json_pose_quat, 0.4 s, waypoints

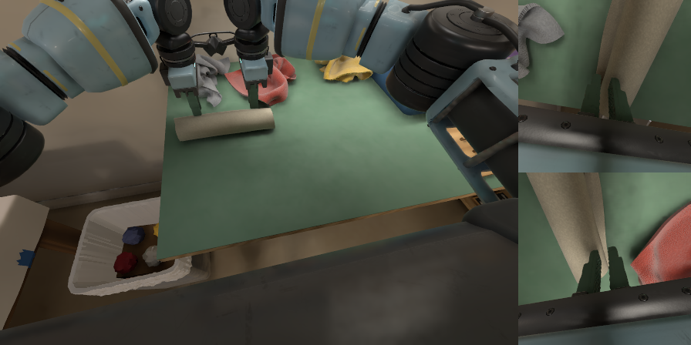R 638 -89 61, 0 0 -100, 100 -2 0, 12. L 639 58 61, 0 0 -100, -100 1 0, 12. Base. Head -12 58. Camera 212 -14 394, 52 -11 -85, -21 -98 0
{"right": {"position": [0.638, -0.089, 0.061], "rotation": [0.000, 0.713, 0.701, 0.001], "gripper": 0.012}, "left": {"position": [0.639, 0.058, 0.061], "rotation": [0.000, -0.703, 0.711, 0.002], "gripper": 0.012}, "base": [0.000, 0.000, 0.000], "head": [-0.210, 1.011]}

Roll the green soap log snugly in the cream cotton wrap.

{"right": {"position": [0.636, -0.089, 0.071], "rotation": [0.000, 0.710, 0.704, 0.000]}, "left": {"position": [0.639, 0.058, 0.071], "rotation": [0.005, -0.704, 0.710, 0.001]}, "head": [-0.209, 1.010]}
